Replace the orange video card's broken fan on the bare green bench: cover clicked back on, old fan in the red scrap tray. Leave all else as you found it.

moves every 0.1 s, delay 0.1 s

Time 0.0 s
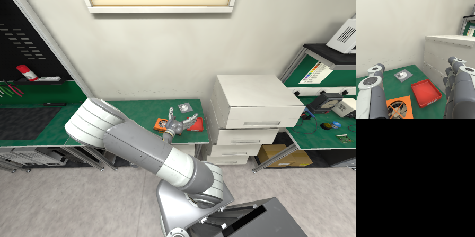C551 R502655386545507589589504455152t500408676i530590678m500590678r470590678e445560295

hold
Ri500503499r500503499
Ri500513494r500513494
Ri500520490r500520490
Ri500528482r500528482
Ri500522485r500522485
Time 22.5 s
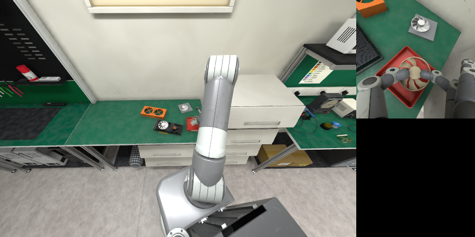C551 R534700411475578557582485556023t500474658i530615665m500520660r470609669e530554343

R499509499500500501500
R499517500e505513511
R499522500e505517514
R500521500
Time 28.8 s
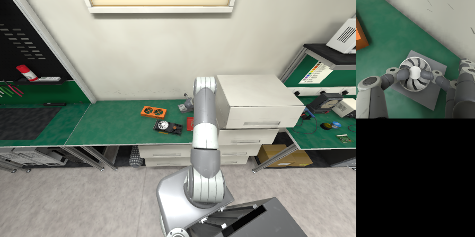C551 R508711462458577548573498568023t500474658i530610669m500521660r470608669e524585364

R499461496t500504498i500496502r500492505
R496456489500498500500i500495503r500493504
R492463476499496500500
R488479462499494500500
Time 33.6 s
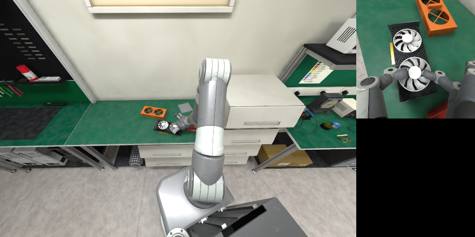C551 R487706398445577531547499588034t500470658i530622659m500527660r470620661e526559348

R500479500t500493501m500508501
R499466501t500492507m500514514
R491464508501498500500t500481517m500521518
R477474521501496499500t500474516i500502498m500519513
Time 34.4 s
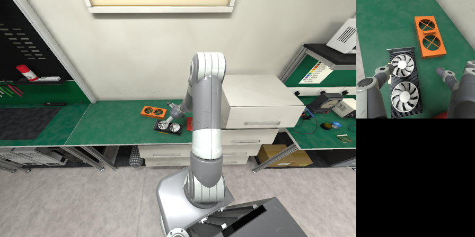C551 R472690412444578528540496591115t500429677i530623659m500568678r470624657e517551341

R461501536502494499500
R462501537502495499500
R462500537502495499500
R461500537502495498500
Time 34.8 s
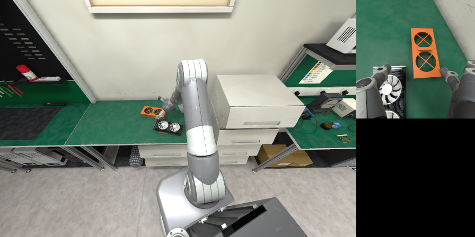C551 R454691429443579524531494595125t500425676i530623659m500574678r470624657e506560348

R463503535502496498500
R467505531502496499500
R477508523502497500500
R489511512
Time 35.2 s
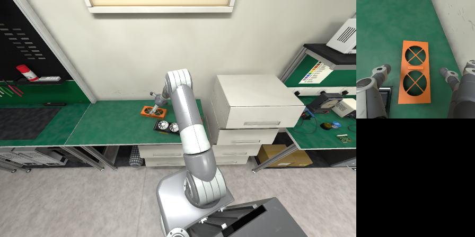C551 R438692443443580520524492597126t500424676i530623659m500574678r470625657e494572354

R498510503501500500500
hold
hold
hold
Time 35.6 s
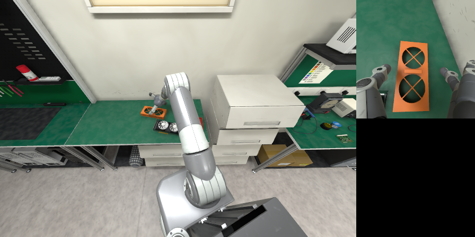C551 R437696445443580521523491597126t500424676i530623659m500574678r470625657e492577357

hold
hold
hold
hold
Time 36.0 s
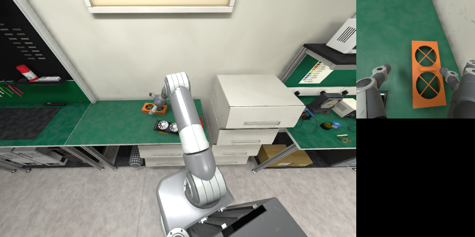C551 R437696445443580521523491597126t500424676i530623659m500574678r470625657e493577357

R500504501t500502500m500498500
R500510501
R500519501
R500526501500499500500
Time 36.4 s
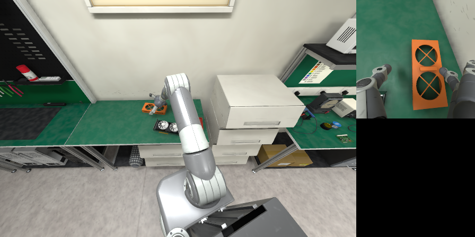C551 R437699446443580521523491597123t500426676i530623659m500572678r470625657e493578357

R500526501
R500522500t500503500i500502498m500495500
R501519498
R499519499t500507500m500491501
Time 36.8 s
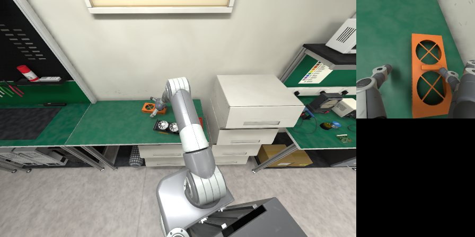C550 R437707447444579523523489597122t500427676i530622659m500572677r470625657e493585362

R497513499t500510500m500486502
Rt500509500m500490502
Rt500507500m500490502
Rt500505500m500490502
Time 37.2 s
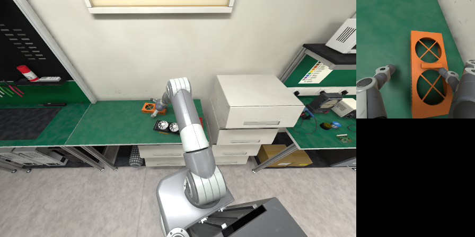C550 R437708447444579525523486596111t500436676i530622660m500570676r470625657e494585362

Rt500504500
Rt500498500m500490502
Rt500498500
Rt500499500m500494502
Rt500501500
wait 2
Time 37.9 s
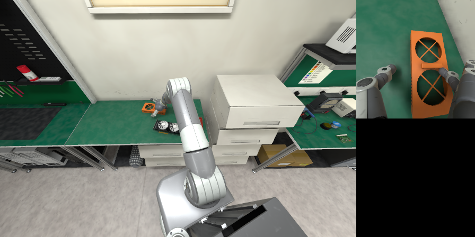C550 R437709447444579525523486596109t500438676i530622660m500571676r470625657e494585362

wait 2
Rt500499500m500488503r500499501
Rt500507500i500499500m500477503r500496503
Rt500516500i500496503m500463501r500493506
Rt500522499i500493505m500454498r500493506
Rt500518499i500494504r500492506
Rt500512498i500496503m500457496r500492506
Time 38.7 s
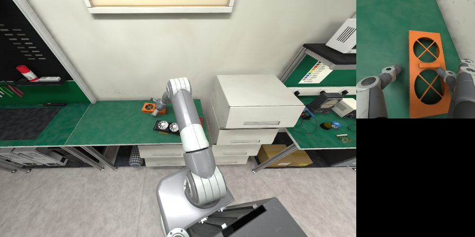C551 R438708448444579526524485596086t500453676i530612667m500563677r470618663e494585361

Rt500512497i500499501m500453493r500492506
Rt500482500i500516488m500495501r500511491
Rt500479501i500515489m500495501r500511491
R494513490m500494502r500509492
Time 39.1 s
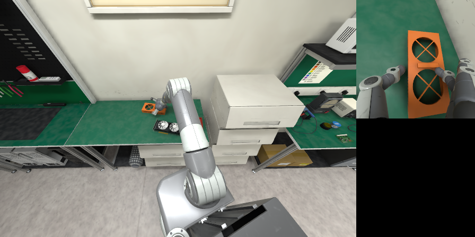C551 R438708448444579526523485596084t500456675i530614666m500563677r470617664e494586362

R496512495m500488502r500505495
Ri500505496m500484503
Rm500482503
Rm500480503
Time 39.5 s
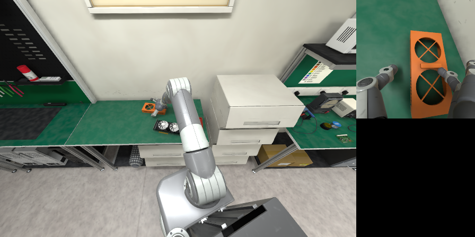C550 R437708447444579526524486596103t500441676i530623658m500568676r470624657e494585362

Rm500478503
Rm500476503
Rm500475502
Rm500474502
Rm500473501
Rm500472501
Rm500471501
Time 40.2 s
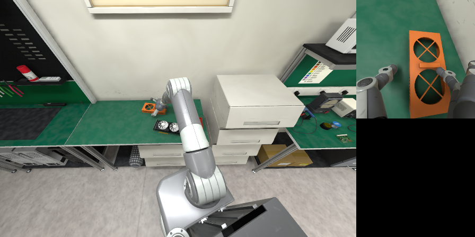C550 R438708448444579526524485596100t500440676i530625657m500564678r470624657e494585362

Rm500470500
Rm500469500
R495513493m500469500
Rm500468499
Rm500467499
Rm500466499
Rm500465498
Rm500464498
hold
Rm500463497
Rm500462497
hold
Rm500461496
Rm500460496
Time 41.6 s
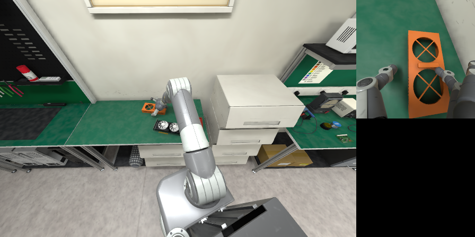C551 R438708448444579526524485596097t500440676i530625657m500561678r470624657e494585361

Rt500495500m500465498
R494508491
R494502491t500495500m500466498
R495493493t500489500m500476502
R497485498495498501500t500487500m500488502
